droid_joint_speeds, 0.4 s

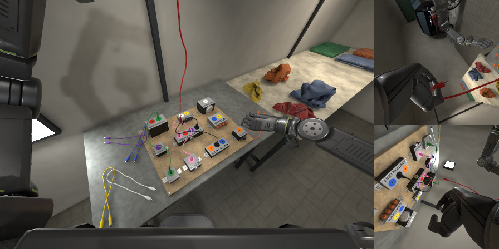R joints 3 81 -16 121 118 -23 -117, 490 -262 218, 86 13 -50, -15 99 0, 7, tips 14 26 91, 15 53 92, 5 36 63, -8 34 56, -18 33 50. L joints 97 34 -44 97 109 -62 -75, 486 13 619, 74 -56 -36, 58 81 -7, 0, tips 15 -30 90, 15 -48 91, 6 -38 53, -9 -36 47, -18 -35 42. Torso joints 819. Base. Head 0 50. Camera 130 -1 620, 64 0 -77, 0 -100 0

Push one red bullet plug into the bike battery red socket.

[0.50, -0.29, -0.23, 0.07, -0.31, -0.43, 0.26, 0.91, 0.000, -0.002, 0.000, 0.000, 0.000, 0.000, 0.000, 0.000, 0.000, 0.000, 0.000, 0.000, 0.000, 0.000, 0.000, 0.00, 0.00, 0.00, 0.00, 0.00, 0.00, 0.00, 1.00, 0.000, 0.000, 0.000, 0.000, 0.000, 0.000, 0.000, 0.000, 0.000, 0.000, 0.000, 0.000, 0.000, 0.000, 0.000, 0.000, 0.000, 0.000, 0.000, 0.00, 0.00]
